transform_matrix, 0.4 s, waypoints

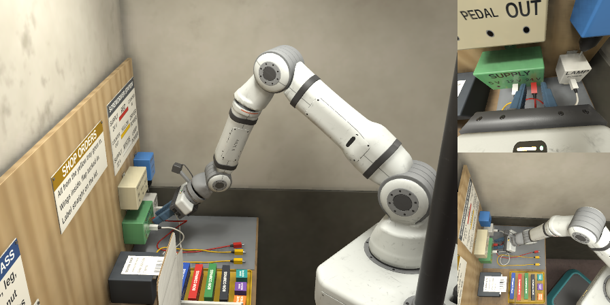R 687 231 89, 60 52 -61, 65 -76 0, 30. Camera -363 964 856, 65 -64 -41, -70 -71 -1
matrix: 0.462 0.654 0.598 0.687 0.403 -0.756 0.516 0.231 0.790 0.003 -0.613 0.089; gripper: 0.030

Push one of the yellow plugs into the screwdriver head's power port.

matrix: 0.464 0.651 0.601 0.669 0.401 -0.759 0.513 0.215 0.790 0.003 -0.613 0.107; gripper: 0.034
